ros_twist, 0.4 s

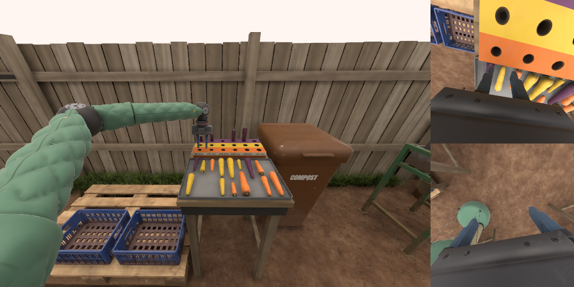R 426 -606 294, 0 0 -100, 0 -100 0, 110. L 863 250 94, -19 -3 -98, 19 -98 -1, 36. Base. Head 12 27. Camera 148 17 500, 87 19 -46, 21 -98 0

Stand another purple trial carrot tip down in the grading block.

right_twist: {linear: {x: 0.000, y: 0.001, z: 0.001}, angular: {x: 0.00, y: 0.00, z: 0.00}}
right_gripper: {position: 0.110}
left_twist: {linear: {x: -0.076, y: 0.046, z: -0.038}, angular: {x: -0.11, y: 0.57, z: -0.09}}
left_gripper: {position: 0.038}
cmd_vel: {linear: {x: 0.000, y: 0.000}, angular: {z: 0.000}}
head: {pan: 0.00, tilt: 0.00}
